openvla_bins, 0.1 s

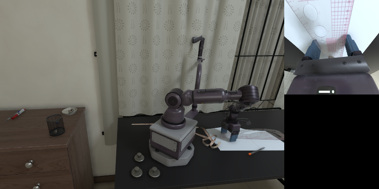R 537 256 987, 0 93 36, 18 35 -92, 71. Camera 607, 1 -93 -36

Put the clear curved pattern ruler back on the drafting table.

128 128 128 128 128 127 235
